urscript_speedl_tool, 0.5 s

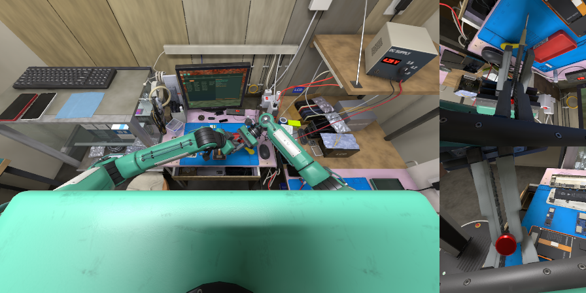R 62 644 353, -76 50 -42, -48 0 88, 20. L 76 597 360, 61 71 35, -49 0 87, 6. Base. Head 0 60. Camera 766, 0 87 50, 100 0 0

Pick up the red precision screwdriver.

speedl(in_tool([0.013, -0.001, 0.004, 0.00, 0.00, 0.00]), a=5) # right
rq_move(255) # right
speedl(in_tool([0.000, 0.000, 0.000, 0.00, 0.00, 0.00]), a=5) # left
rq_move(255) # left
set_base([0.000, 0.000, 0.000])
set_head([0.00, 0.00])
